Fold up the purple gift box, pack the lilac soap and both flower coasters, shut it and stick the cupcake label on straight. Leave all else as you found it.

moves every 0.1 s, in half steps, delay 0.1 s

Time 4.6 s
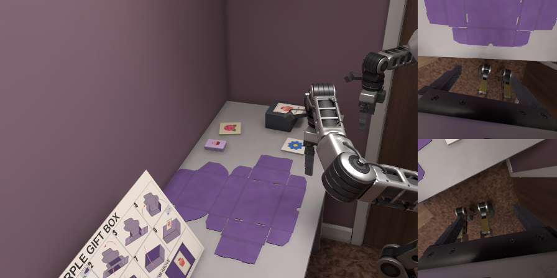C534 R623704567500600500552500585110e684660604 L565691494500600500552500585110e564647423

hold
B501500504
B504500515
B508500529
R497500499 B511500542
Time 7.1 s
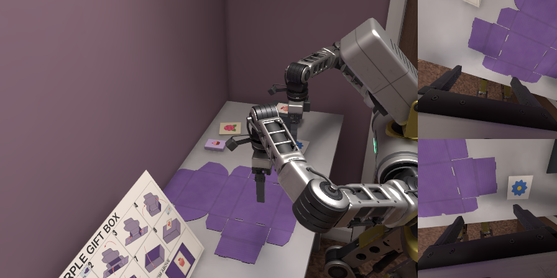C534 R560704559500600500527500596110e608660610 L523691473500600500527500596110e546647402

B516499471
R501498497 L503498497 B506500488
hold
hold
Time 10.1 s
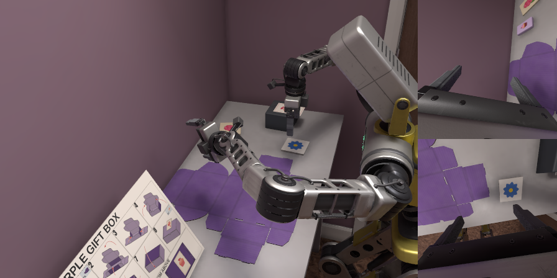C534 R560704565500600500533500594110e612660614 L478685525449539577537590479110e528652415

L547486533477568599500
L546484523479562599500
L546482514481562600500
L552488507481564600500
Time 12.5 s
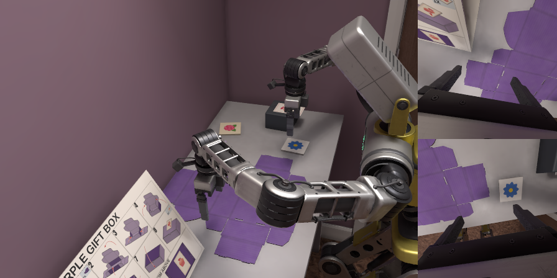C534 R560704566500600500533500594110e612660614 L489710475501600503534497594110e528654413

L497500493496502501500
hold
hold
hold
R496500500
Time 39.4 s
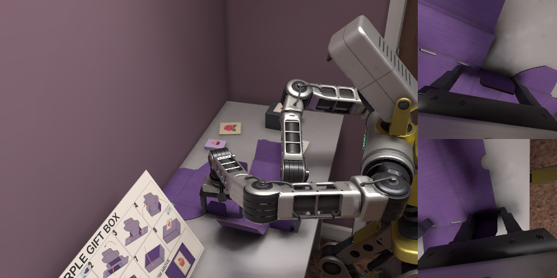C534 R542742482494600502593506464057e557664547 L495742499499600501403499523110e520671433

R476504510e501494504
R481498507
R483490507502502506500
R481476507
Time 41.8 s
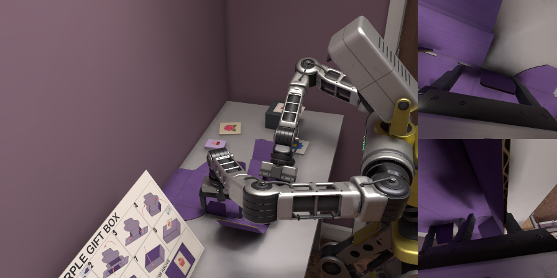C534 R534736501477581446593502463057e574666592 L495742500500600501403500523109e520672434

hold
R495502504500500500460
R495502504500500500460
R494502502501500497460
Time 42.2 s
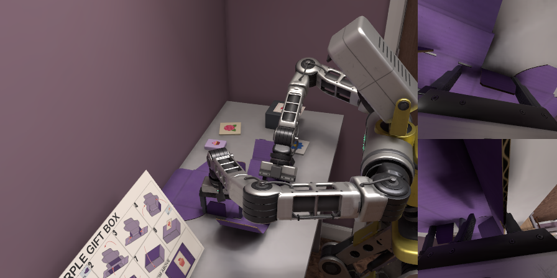C534 R534736501477581445593502464040e575666592 L495742500500600501403500523109e520672434

R493502503501500497476
hold
hold
R485502506
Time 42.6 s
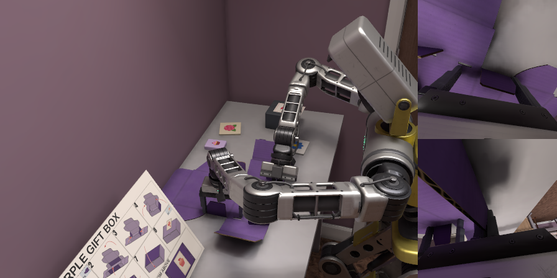C534 R536736500479581445594501465003e575666592 L495742500500600501403500523109e520672434

R491502504501502502500
R498502501501500502500 L501530497
R498502501501498502500 L494514500500498506500e500496500
L486492501500498504500e500484506
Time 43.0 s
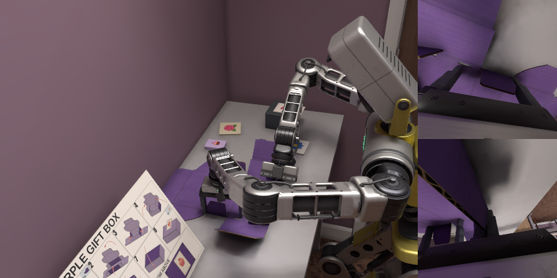C534 R536736500478581446594502465003e575666592 L495742500500600501403500523109e520672434

L475470497499512498500e501484504
L472452489499526492500
L484466491498520494500
L495488498
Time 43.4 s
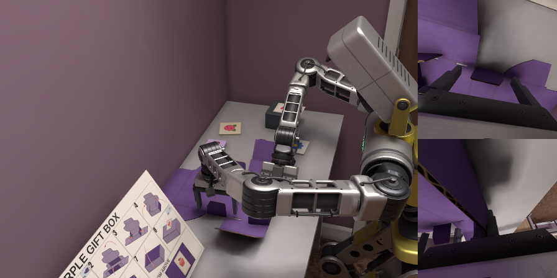C534 R536736500478581445594502466003e575666592 L490735498504600499406504533110e520669435

hold
hold
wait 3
L499504498
hold
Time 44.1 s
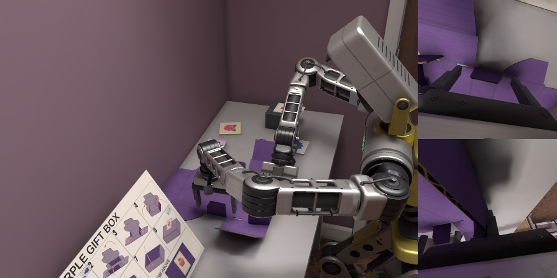C534 R536736500478581445594502466003e575666592 L490735498503600499406503535110e520668435

hold
hold
L498500501500500500470
L500502500
L509502496
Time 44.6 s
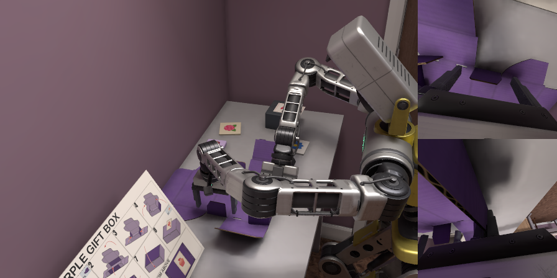C534 R536736500478581445594502466003e575666592 L490735498503600499406503535096e520668435

L519500493
L519492493499500496500
L517484493497500493500
L519480493496500491500
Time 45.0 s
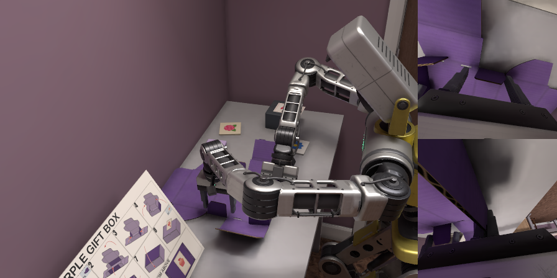C534 R536736500479581445594502467003e575666592 L493734497504600498406505534081e520667433

L523478493497500488500
L529478491497500486500
L534478489496500489500
L540484486
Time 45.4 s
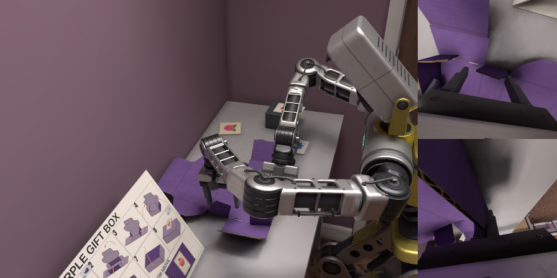C534 R537736500480581445595502468003e575666592 L497728495510599497407510534082e520665432

R490502502500506500500 L544492485
L545498484497500493500
L547506483
L547514483498502494500
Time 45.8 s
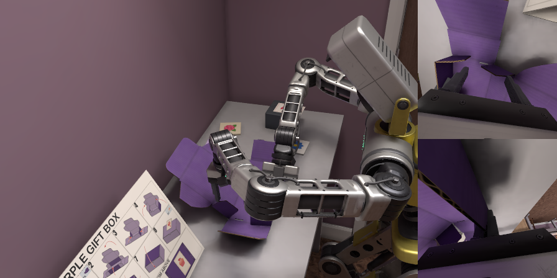C534 R537736500480581445595502468003e575666592 L504724493509600497406510534081e522663427

L545522482499502498500
L537530485499500498500
L532534488499500498500
L525536488499500498500
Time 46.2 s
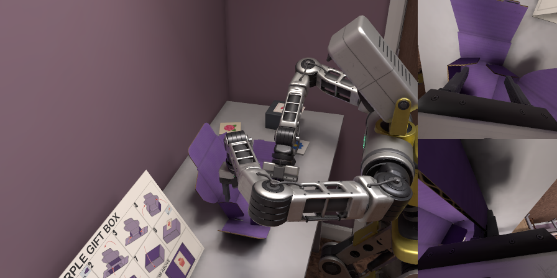C534 R537736500480581445595502468003e575666592 L511723491503600499406504534080e523661422

L522538489501500497500
L516540492499500496500
L510540494498500494500
hold
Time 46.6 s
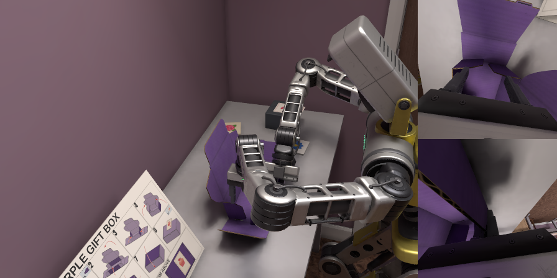C534 R537736500479581445595502468003e575666592 L515725490497600501406497535079e524661418

L502536495
hold
hold
L510538492494500485485
L516540492493500481500
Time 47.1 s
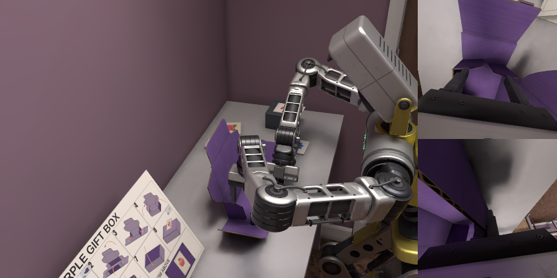C534 R537736500479581445595502467003e575666592 L515725489496600502406495535079e524661417

hold
L500532496
L499532496
hold
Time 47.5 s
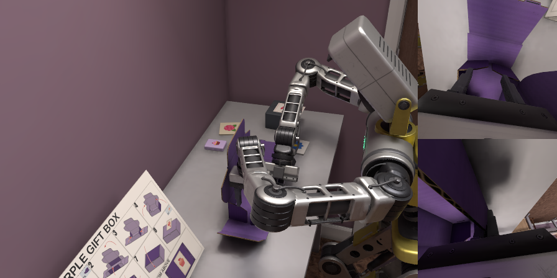C534 R537736500480581445595501467003e575666592 L517726489501600499406501535063e524662418

hold
hold
R489502504500504500540
R489502504500504500540
R489502504501504502540
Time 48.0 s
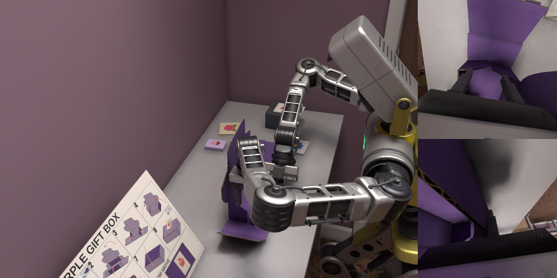C534 R536736500480581445594501467017e575666592 L517726489502600499406502535063e524662418

R496500500500502500513
hold
hold
R500482511
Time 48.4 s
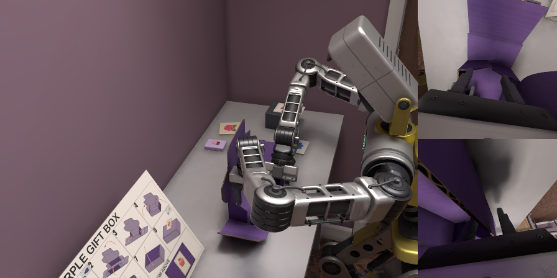C534 R536736500479581445594502466043e575666592 L517726489502600499406502535063e524662418

R507448529
R511424543503498501500
R511418549503496503500
R508430564513484512500e558468537
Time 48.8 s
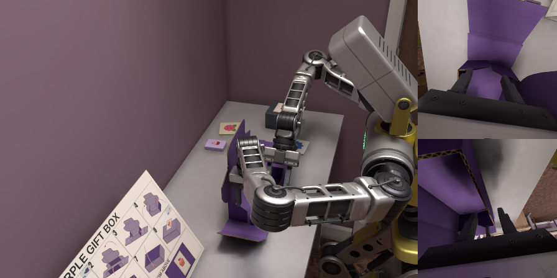C534 R538726506478581446594503466045e581661598 L517726489502600499406502535063e524662418

R504450587530462527500e562472536 Le497506503
R498464604543448539500e563480535
R495470614549442543500e568488536
R496478615550440545500e575498537
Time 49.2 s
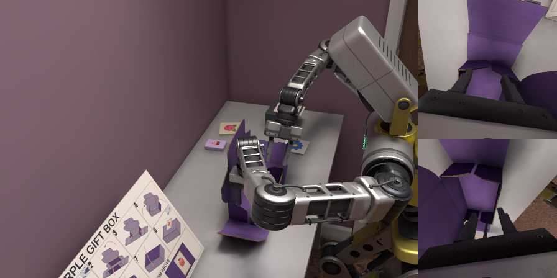C534 R539712527473587459596530499045e595656606 L517726489502600499406502535063e524661418

R498490619549442543500
R500506618546446540500
R501518616543450537500
R501524616542452535500
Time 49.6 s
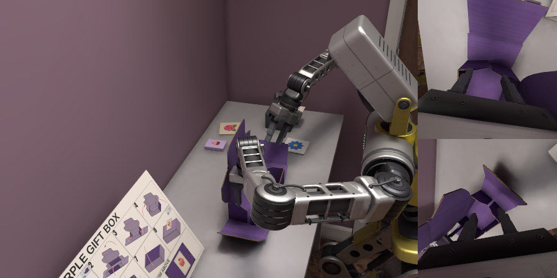C534 R540710550459588474576548545045e613659614 L517726489502600499406502535063e524661418

R502524615540452536500
R501534596536458531500
R497550563529466525500
R491562525519478516500
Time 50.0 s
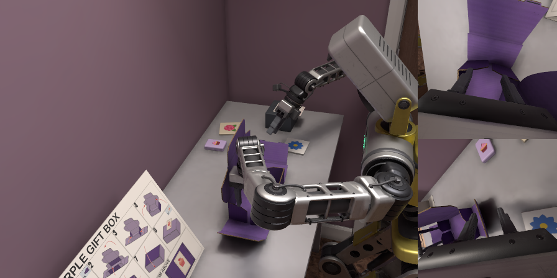C534 R541715574444581482541545579045e634670618 L517726489502600499406502535063e524661418

R486570491
R487558477503498501500e468498500
R492528486
hold
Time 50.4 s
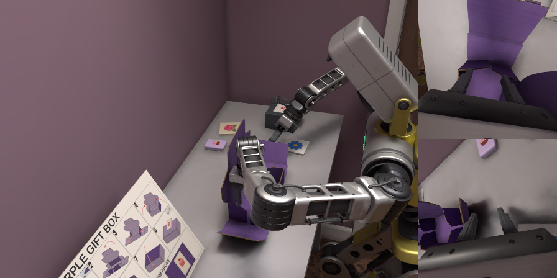C534 R539729574440578484529540587045e634673619 L517726489502600499406502535063e524661418

hold
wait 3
R496504500
hold
hold
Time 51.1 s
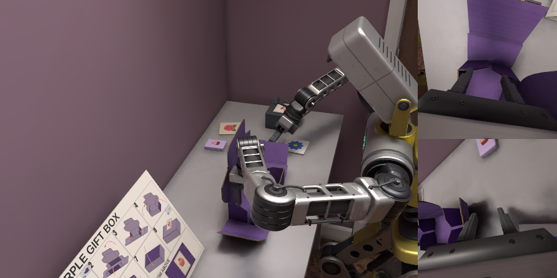C534 R539729574440578484529541587045e633673619 L517726489502600499406502535063e524661418

hold
R490494485 L497528497499500498505
R484488470 L495526498500500500500
R480482461
R480480454
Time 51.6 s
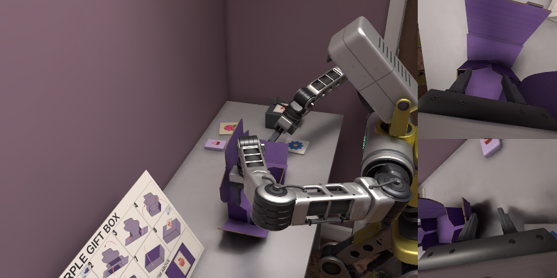C534 R538728572440578484529541587045e630671619 L517726489501600499406501535067e524661418

R479480448498500501500
R479486448496500500500
R479490448494500500500
R481492447
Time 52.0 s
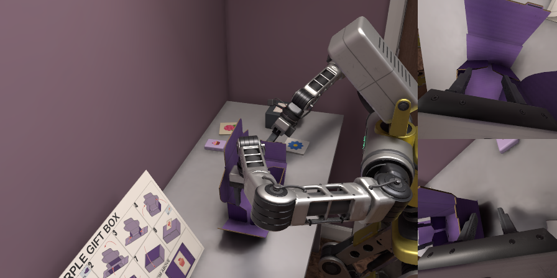C534 R534723560439578483529542586045e619668617 L517726489500600499406501535067e524661418

R481494447496500501500
R480498450496498500500
R482500453496498500500
R483504457496500501500
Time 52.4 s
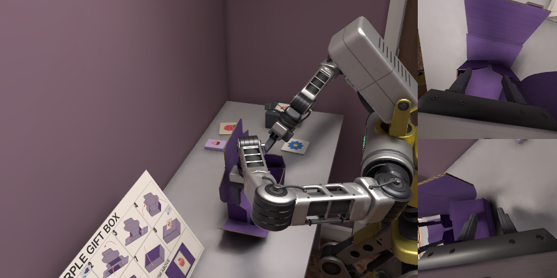C534 R530721550438576481529545585045e608666615 L517726489500600500406501535067e524661418

R486514471500500500500
R491522482506500498500
R489520478507500497500e460494481
R486516469509498496500e451488474
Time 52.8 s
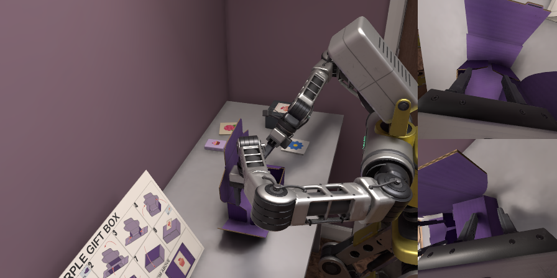C534 R528723542438576481529545585045e600667611 L517726489500600499406501535067e524661418

R488522475522498491500
R494532490537500485500
R497538499544500485500
R500538504542500486500
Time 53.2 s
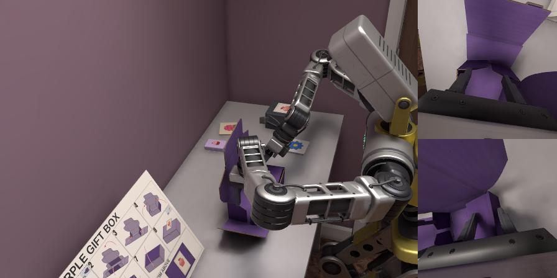C534 R526727537442581490530533590045e587663603 L517726489500600499406501535067e524661418

R501542514533500487500
R502542521524500490500
R502528516513500495500
hold
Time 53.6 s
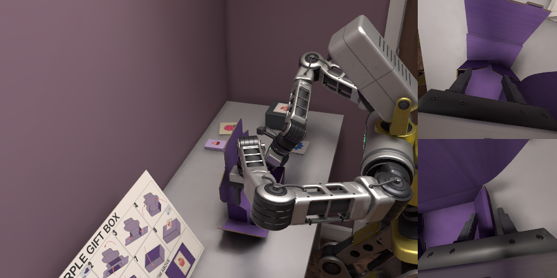C534 R527735539450585515532502595046e577662594 L517726489500600500406501535067e524661418

hold
hold
R495502504511500500466
R494500507520500501500
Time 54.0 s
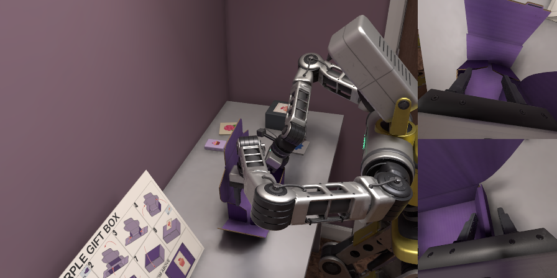C534 R527736540451585516532500595046e577662594 L517726489500600500406501535067e524661418

R495500509521502498500
R498508516516502496500 L498528494
R497520510
R496526506
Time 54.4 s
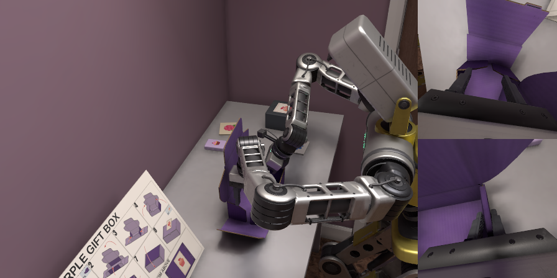C534 R527735540450583523531492595018e574661591 L517726489500600500406500535067e524661418

R495532504505502496500
R496540501503502497494
R496544501
R497540499e486514486
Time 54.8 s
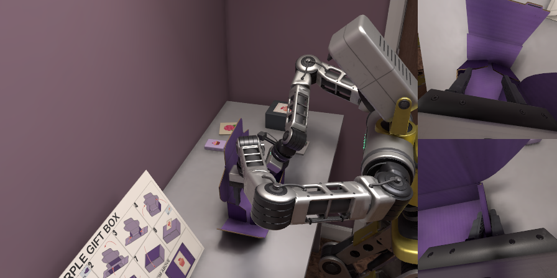C534 R527738541450583525532491594016e574663590 L517726489501600500406501535067e524661418

R497544499
R496548500
hold
R496544500506502500506
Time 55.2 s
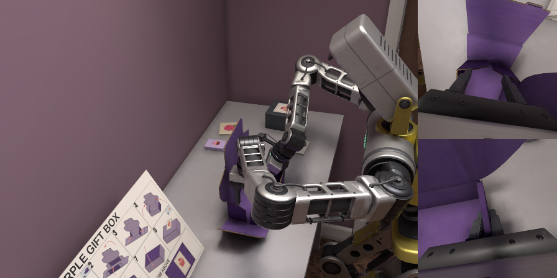C534 R527740541451584523531492595015e574663590 L517726489500600500406500535067e524661418

R494542500507502502505
hold
hold
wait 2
R494542500508500503490 L499496487500504500478
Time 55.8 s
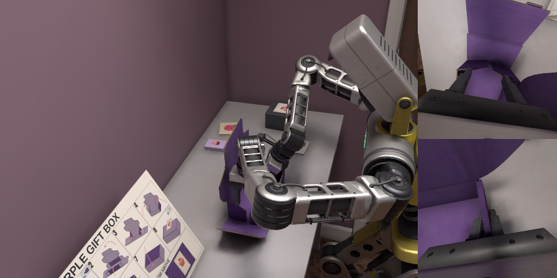C534 R527740541452585523531492595015e574663590 L517726489500600500406500535067e524661418

L497466475500514504500
R494542502510502503493 L482456453505540519500
R494542502510502503493 L466468430509566533500
R494542502512500502493 L459478417509576539500
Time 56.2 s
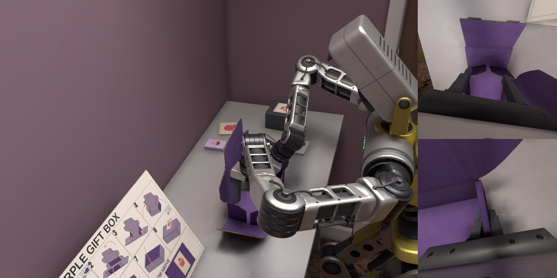C534 R527740541452585522532494595013e574663591 L516720483494600502413494548068e527659411

R494538502510500503500 L458482420509576539500
R494520500500500506500 L455492423507578540500
R493502498491500510500 L453504424507576540500
R493498498495500509494 L456514431508570538500
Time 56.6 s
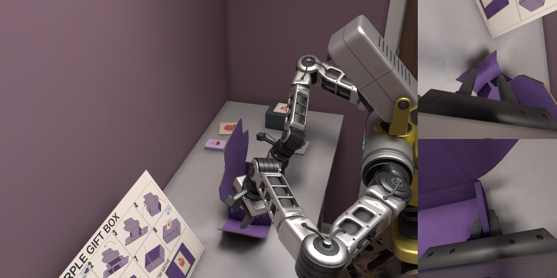C534 R527740541452585519532497595012e575663592 L507716466469593521459468586045e544667385

R494502502503500507495 L459518439507566534500
L464532452505558530500
R496504501 L474552472504548526500
L488566496503532518500
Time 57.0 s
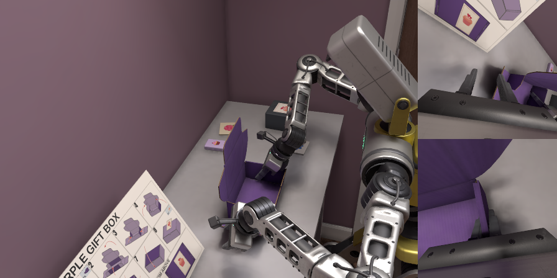C534 R527739540449585517532500595009e576663594 L497721452462581546519458589045e563676372

L502570521501514508500
L508554525
L506526515
hold
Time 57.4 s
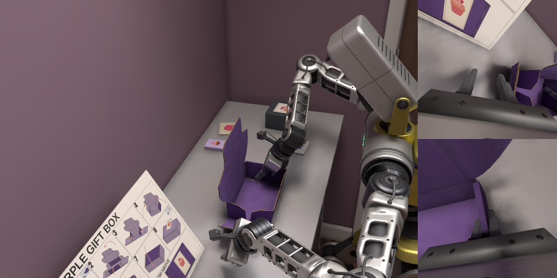C534 R527739540450585517532500595009e576663593 L497733454463578550530459586045e563677372

hold
hold
L486482460500500500540
L475458426500500500540
L481424441499498498537
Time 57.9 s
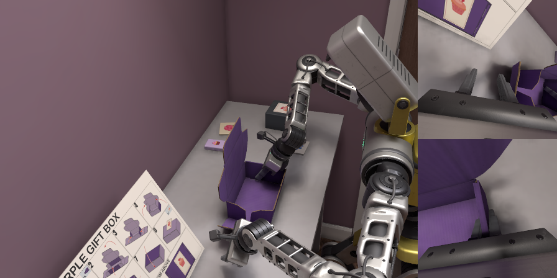C534 R527739540450585517532500595009e576663593 L496732452463578550530459586059e564678371

L494404479498492494500
L512422519496472484500
L527452547494450474500
L534468558492440469500
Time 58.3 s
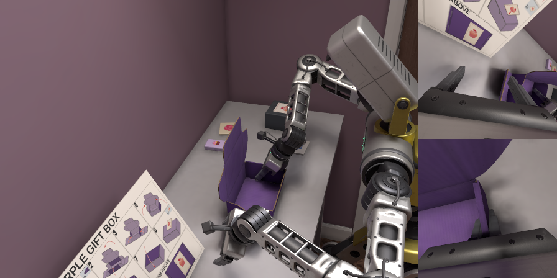C534 R527739540449585517532500595009e576663593 L494716444462580547524459588096e567677370

L538476564493434466500e415454551
L541482570494428464500
L542496580491422461500
L544516590491418456500
